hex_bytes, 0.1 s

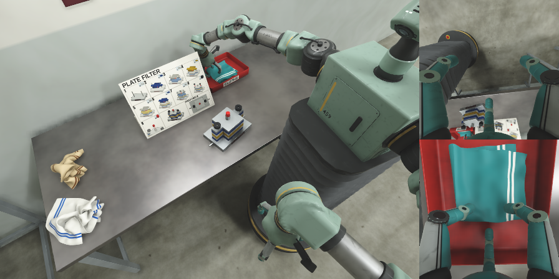R -20 863 1113, 31 93 20, 12 17 -98, 61, tips 0 -38 146, 33 20 146, -34 20 147. L 145 643 124, 0 100 0, -60 0 -80, 120, tips 0 68 146, 59 -34 147, -59 -34 146. Base. Camera 913, -4 82 57, 100 5 0

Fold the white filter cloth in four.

8397F579C7B577F7FC93A800800800800800800800800800800800800800800800274800800800800800800800800800800800800
